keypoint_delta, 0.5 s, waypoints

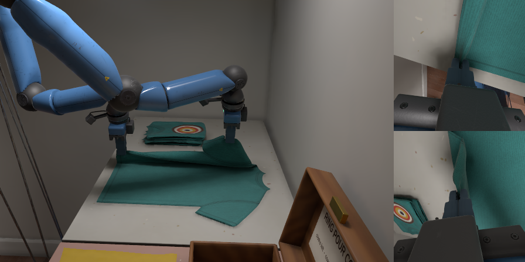R 117 455 1278, 1 94 33, -4 33 -94, 5. L -239 524 1322, 1 96 27, -4 27 -96, 3. Base. Camera 580, 1 32 95, 100 -2 0

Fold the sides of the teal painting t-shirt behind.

R498546428499481532499491526 L499515468502492530501490520 B500500500
